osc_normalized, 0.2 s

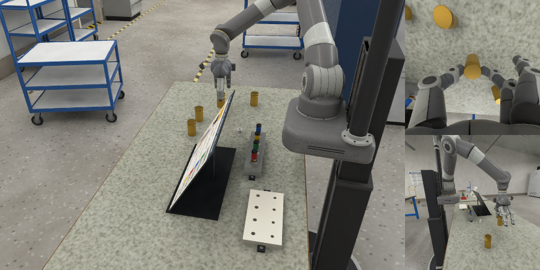R 498 -318 118, 0 0 -100, 17 -99 0, 34, tips 0 -30 176, 30 95 176, 0 27 178, -30 101 174. Base. Camera 113 1167 854, 26 -80 -54, -95 -30 -2

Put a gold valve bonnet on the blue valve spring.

[-0.099, 0.065, 0.101, -0.003, -0.004, 0.218, 0.75, 0.000, 0.000, 0.000, 0.000, 0.000, 0.000, 0.000, 0.000, 0.000, 0.000, 0.000, 0.000, 0.000, 0.000, 0.000]
